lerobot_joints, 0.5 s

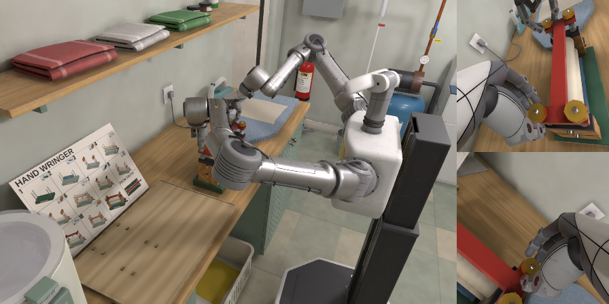R joints 115 67 -102 127 72 -63 86, 614 -146 1057, -1 -2 -100, 100 7 -1, 28, tips 15 28 134, 26 74 135, 6 72 135, -11 47 60. L joints 101 64 -82 108 111 -51 -3, 636 104 1057, -1 2 -100, -41 91 2, 30, tips 15 -28 134, 26 -74 135, 7 -74 135, -11 -46 60. Torso joints 627. Base. Camera 164 1111 1747, 28 -79 -54, -93 -35 3
{"right_j1.pos": 114.9, "right_j2.pos": 67.1, "right_j3.pos": -102.0, "right_j4.pos": 127.3, "right_j5.pos": 72.0, "right_j6.pos": -63.1, "right_j7.pos": 86.1, "right_grip.pos": 27, "right_thumb_x.pos": 15.0, "right_thumb_y.pos": 28.4, "right_thumb_z.pos": 133.6, "right_index_x.pos": 25.9, "right_index_y.pos": 73.6, "right_index_z.pos": 135.4, "right_middle_x.pos": 5.9, "right_middle_y.pos": 72.4, "right_middle_z.pos": 134.6, "right_ring_x.pos": -10.6, "right_ring_y.pos": 46.8, "right_ring_z.pos": 60.4, "left_j1.pos": 100.9, "left_j2.pos": 63.7, "left_j3.pos": -82.0, "left_j4.pos": 107.6, "left_j5.pos": 111.3, "left_j6.pos": -51.5, "left_j7.pos": -2.5, "left_grip.pos": 29, "left_thumb_x.pos": 14.9, "left_thumb_y.pos": -28.2, "left_thumb_z.pos": 134.2, "left_index_x.pos": 25.5, "left_index_y.pos": -74.2, "left_index_z.pos": 134.8, "left_middle_x.pos": 6.8, "left_middle_y.pos": -74.5, "left_middle_z.pos": 135.4, "left_ring_x.pos": -10.7, "left_ring_y.pos": -46.3, "left_ring_z.pos": 59.9, "t1.pos": 627.1, "forward.pos": 0.0, "left.pos": 0.0, "turn_left.pos": 0.0}

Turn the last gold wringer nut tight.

{"right_j1.pos": 104.7, "right_j2.pos": 71.6, "right_j3.pos": -88.7, "right_j4.pos": 115.2, "right_j5.pos": 108.3, "right_j6.pos": -46.8, "right_j7.pos": 5.1, "right_grip.pos": 30, "right_thumb_x.pos": 15.0, "right_thumb_y.pos": 27.4, "right_thumb_z.pos": 134.6, "right_index_x.pos": 25.8, "right_index_y.pos": 74.6, "right_index_z.pos": 135.4, "right_middle_x.pos": 6.9, "right_middle_y.pos": 74.4, "right_middle_z.pos": 135.6, "right_ring_x.pos": -10.6, "right_ring_y.pos": 44.2, "right_ring_z.pos": 69.4, "left_j1.pos": 109.9, "left_j2.pos": 62.3, "left_j3.pos": -95.7, "left_j4.pos": 122.0, "left_j5.pos": 72.3, "left_j6.pos": -60.9, "left_j7.pos": 79.3, "left_grip.pos": 29, "left_thumb_x.pos": 14.5, "left_thumb_y.pos": -28.0, "left_thumb_z.pos": 134.1, "left_index_x.pos": 25.5, "left_index_y.pos": -74.2, "left_index_z.pos": 135.8, "left_middle_x.pos": 6.9, "left_middle_y.pos": -74.1, "left_middle_z.pos": 135.5, "left_ring_x.pos": -10.6, "left_ring_y.pos": -43.1, "left_ring_z.pos": 69.7, "t1.pos": 627.9, "forward.pos": -0.2, "left.pos": 0.0, "turn_left.pos": 0.0}
